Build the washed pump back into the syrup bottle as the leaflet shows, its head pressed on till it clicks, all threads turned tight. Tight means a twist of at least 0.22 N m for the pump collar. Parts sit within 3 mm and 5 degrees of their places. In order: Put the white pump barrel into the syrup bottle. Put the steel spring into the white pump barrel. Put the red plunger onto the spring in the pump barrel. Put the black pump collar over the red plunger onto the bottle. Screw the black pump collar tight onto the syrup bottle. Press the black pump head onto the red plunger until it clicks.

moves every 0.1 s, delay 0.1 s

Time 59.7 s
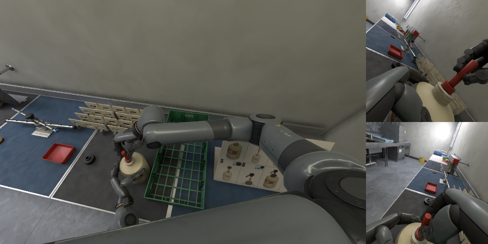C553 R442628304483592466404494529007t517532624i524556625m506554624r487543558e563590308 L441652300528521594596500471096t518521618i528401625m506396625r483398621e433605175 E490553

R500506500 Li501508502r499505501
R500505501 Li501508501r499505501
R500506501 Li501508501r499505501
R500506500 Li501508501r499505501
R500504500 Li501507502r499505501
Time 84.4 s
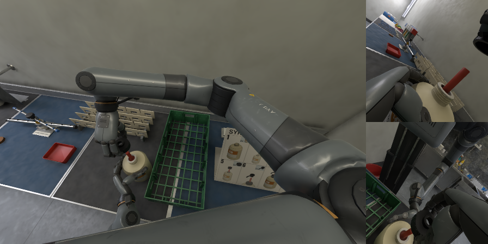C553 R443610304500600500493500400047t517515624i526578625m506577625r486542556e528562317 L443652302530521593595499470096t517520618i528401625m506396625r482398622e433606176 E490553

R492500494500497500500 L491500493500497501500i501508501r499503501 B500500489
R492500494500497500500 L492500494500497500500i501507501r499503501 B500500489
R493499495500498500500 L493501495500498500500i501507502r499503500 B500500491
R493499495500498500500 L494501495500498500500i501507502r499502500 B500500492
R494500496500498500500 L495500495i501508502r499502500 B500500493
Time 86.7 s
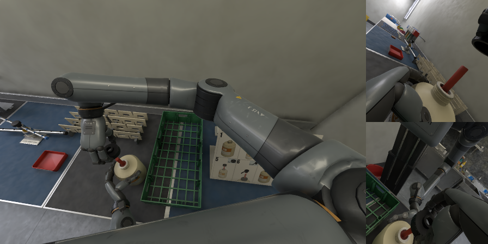C553 R436610299500600500502500400047t517515624i526578625m506577625r486542556e519561312 L436652297522522595597500478096t518521618i528401625m506397625r483399622e434603172 E490553

L502501503497500502500i501507502r499503501
L502501503497500502500i501507502r499503501
L502501502498500502500i501508501r499503501
L501501501499501502500i501508501r499503500
Li501508501r499503500
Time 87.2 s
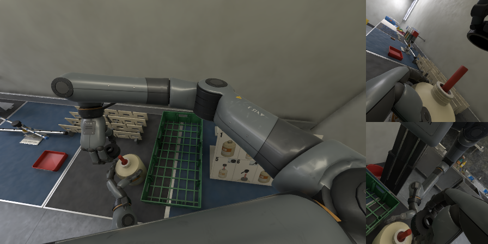C553 R436610299500600500502500400047t517515624i526578625m506577625r486542556e519561312 L437652298521527594598501478096t518521618i528401625m506397625r483399622e437603172 E490553

Li501507501r499503500
Li501507501r499504501
R500502500 Li501507502r499504501
R503517502500502500500 Li501507502r499504501
R506532503500504500500 Li501508502r499503501
R505526503 Li501508501r499503501
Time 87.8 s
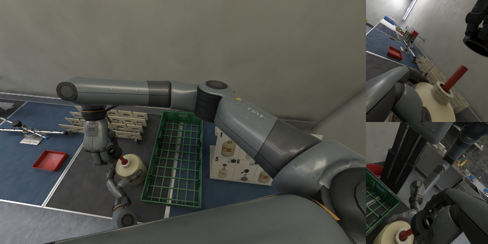C553 R437615300500600500500500400047t517515624i526578625m506577625r486542556e520563312 L437652298522527594597502477096t518521618i528401625m506397625r483399622e437603172 E490553

R502510502 Li501508501r499503501
Li501507501r499503500
Li501507501r499502500
Li501507501r499503500
R501502500 Li501507502r499504501
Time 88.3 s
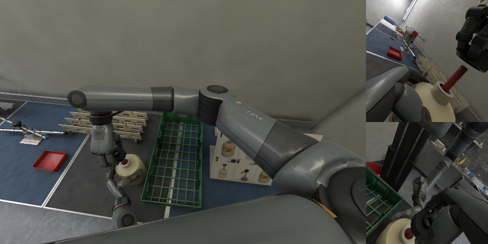C553 R438619300500600500498500400047t517515624i526578625m506577625r486542556e521566312 L437652298522527594597502477096t518521618i528401625m506397625r483399622e437603172 E490553

R501505500500500501500 Li501507502r499504501
R500506501 Li501508502r499504501
R500505501 Li501508501r499503501
R500505500 Li501508501r499503501
R500506500500500501500 Li501507501r499503500
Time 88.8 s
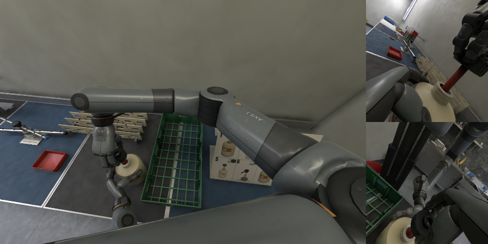C553 R438622300499600500498500400047t517515624i526578625m506577625r486542556e521567312 L437652298522527594597502477096t518521618i528401625m506397625r483399622e437603172 E490553

R500506500 Li501507501r499502500
R501506501 Li501507501m501511500r499503500
R500506500 Li501507502r499504501
R500505500 Li501507502r499504501
R500505500 Li501508502m501510501r499504501
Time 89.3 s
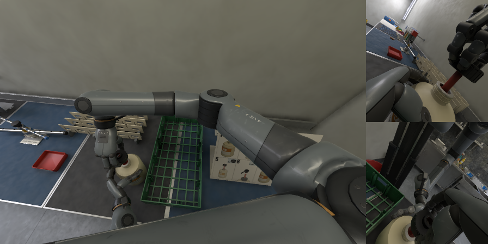C553 R438625300498600500498500400047t517515624i526578625m506577625r486542556e522569312 L437652298522527594597502477096t518521618i528401625m506397625r483399622e437603172 E490553

R500506501 Li501508502m501510501r499503501
R500506500 Li501508501r499503501
R500506500 Li501508501m501511500r499503501
R500506500 Li501508501m501511500r499503500
R500505500 Li501507501m501511500r499502500
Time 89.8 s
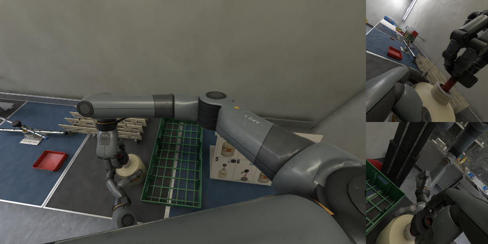C553 R438628300498600500498500400047t517515624i526578625m506577625r486542556e521570311 L437652298522527594597502477096t518521618i528401625m506397625r483399622e437603172 E490553

R500505500 Li501507502m501510501r499502500
R500506500 Li501507502m501510501r499504501
R500506500e500499500 Li501508502m501510501r499504501
R500505500 Li501508501r499504501
R500505501 Li501508501m501511500r499503501
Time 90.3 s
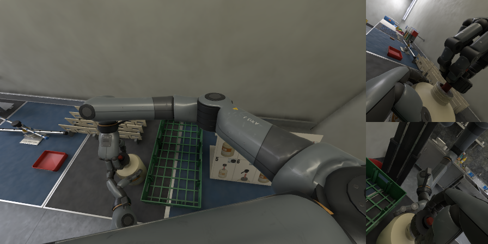C553 R438631300498600500498500400047t517515624i526578625m506577625r486542556e521571310 L437652298521527594597502477096t518521618i528401625m506396625r483399622e437603172 E490553

R500506500 Li501507501m501511500r499503500
R500506500 Li501507502m501511501r499503500
R500506500 Li501507502m501510501r499503500
R500506500 Li501508502m501510501r499504501
R500505500 Li501508501m501511500r499504501
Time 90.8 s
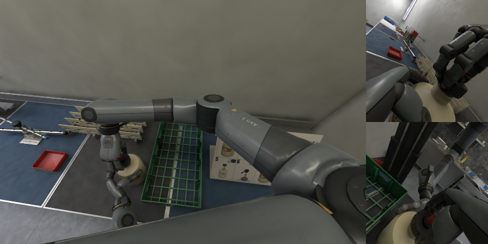C553 R438634300498600500498500400047t517515624i526578625m506577625r486542556e521572310 L437652298521527594597502477096t518521618i528401625m506396625r483399621e437603172 E490553

R500505500 Li501508501m501511500r499504501
R500506501 Li501508501m501511500r499503501
R501506501501500500500 Li501507502m501510501r499503501
R501504500 Li501507502m501510501r499503501
Li501507502m501510501r499503500
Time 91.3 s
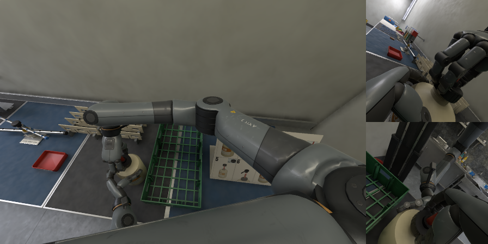C553 R438637300498600501498501400047t517514624i526578625m506577625r486542556e520573309 L437652298522527594597502477096t518521618i528401625m506397625r483399622e437603172 E490553

R500501500 Li501508501r499503500
R500501500 Li501508501r499503500
R500500500 L500500500500500500500i501508501r499504501
Li502507501r499504501
Li502507501r499504501
Li502507502r499503501
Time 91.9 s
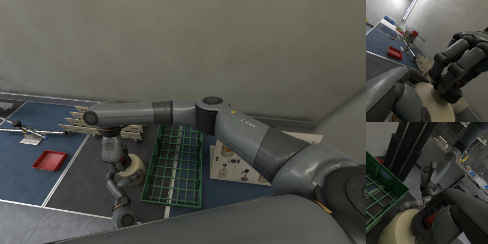C553 R438637300498600501498501400047t517514624i526578625m506577625r486542556e520573309 L437652298521527594597501477096t518521618i528401625m506396625r483399622e437603172 E490553

Li502507502r499503501
Li501507502r499503501
R500500500500503500500t502522496i500490499 Li501508501r499503501
R500500500499521500500 Li501508501r499503500
R500500500499542501500 Li501507501r499502500
R502500500499554501500i500489499m499489497 Li501507501r499502500
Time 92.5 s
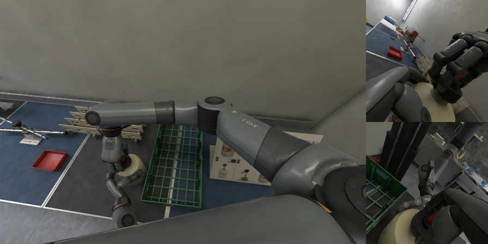C553 R438637300498600501485501401047t517515624i526578625m506577625r486542556e524574311 L437652298522527594597501477096t518521618i528401625m506396625r483399622e438603172 E490553

R502500500499557501500e553506511 Li501507502r499504501
R501501499499554501500e544513502 Li501507502r499504501
R500501499499551501500e536525492 Li501507502r499504501
R499500499498550501500 Li501508501r499503501
R499500499499551501500 Li501508501r499503501
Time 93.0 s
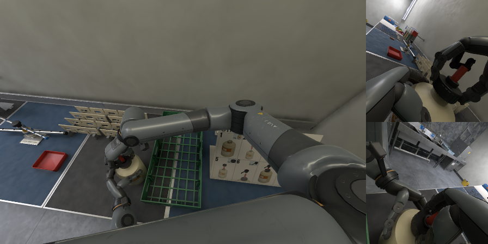C553 R438637301499600501410499457047t516515624i526578625m506577625r486542556e548582313 L437652298522527594597502477096t517521618i528401625m506396625r483399622e437603172 E490553

R500500499499552501500 Li501508501r499503501
R499500499500554501500 Li501507501r499503500
R499500499500557500500 Li501507502r499503500
R498500500500557500500e471527469 Li501507502r499503500
R498499500500557500500 Li501508502r499504501
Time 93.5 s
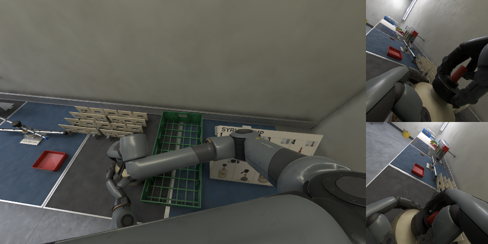C553 R438638300498600500414499551047t516515624i526578625m506577625r486542556e550602299 L437652298522527594597502477096t517521618i528401625m506396625r483399622e437603172 E490553

R499499500500557500500e455515469 Li501508501r499504501
R500499499500547499500e460506478 Li501508501r499504501
R500498499501524499500 Li501508501r499503501
Rt504522496i500489498m499489497 Li501507502r499503501
R500499501500501500500 Li501507502r499503501
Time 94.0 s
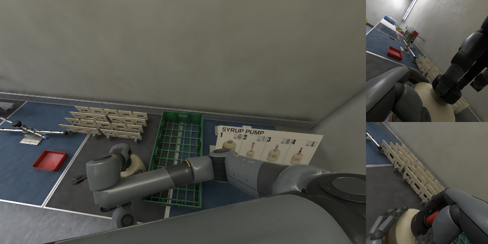C553 R438638300498600500480499598047t516515624i526578625m506577625r486542556e533608287 L437652298522527594597501477096t517521618i528401625m506396625r483399622e438603172 E490553

Li501508502r499503500
Lt498492502i501508501r499503500
Rt502512498i500494499m500494498 Li501508501r499503501
R499500499t500501500i500499500m500499500e499496505 Li501508501r499504501
R500500500500490500500t500499500i500501500m500501500e508490518 Li501508502r499504501
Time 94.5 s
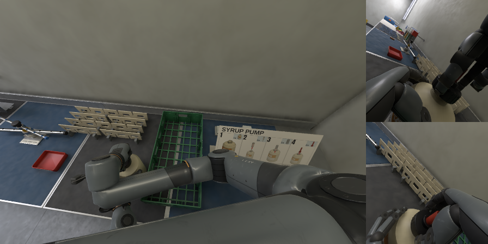C553 R438638300498600500481499598047t517514624i526578625m506577624r486542556e533608286 L437652298522527594597502477096t518520618i528401625m506396625r483399622e437603172 E490553

R500501501500468499500t500499500i500502500m500502500e526484531 Li501508502r499503501
R501501501501450499500t500499500i500502500m500502500 Li501508502r499503501
R502500501501444500500t500498500i500503500m500502500 Li501508502r499503500
R502500500500443500500t500496500i500503500m500503500 Li501508501r499502500
R501500500500443500500t500497500 Li501508501r499503500
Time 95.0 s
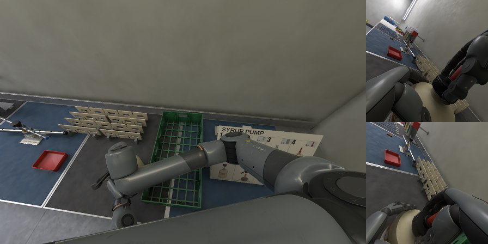C553 R438638300499600501428499569053t517512624i527581625m506580625r486542556e545600300 L437652298521527594597502477096t518520618i528401625m506396625r483399622e437603172 E490553

R500500500501444501500 Li501508501r499504501
R500500501500447501500m500501500r500499503 Li501508502r499504501
R500500502500450500500t500501500r500499505e490453525 Li501508502r499504501
R500499503500453500500r500499505 Li501508502r499503501
R499499502500454500500r500499506 Li501508502r499503501
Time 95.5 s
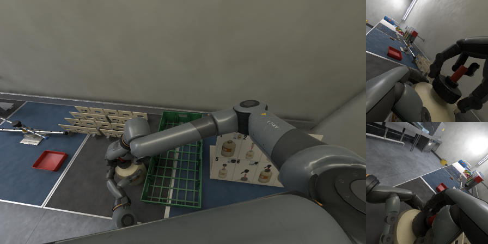C553 R438638300499600501403499477058t517509624i527583625m506583625r487542559e550579315 L437652298521527594597502477096t518520618i528401625m506396625r483399622e437603172 E490553

R499499501501453500500r500499505 Li501508501r499503501
R500499499500449500500r500499504 Li501508501r499503500
R500499499500445499500e450497488 Li501508501r499503500
R499499499500443499500r500500501 Li501508502r499503500
R499499499500456499500 Li501508502r499504501
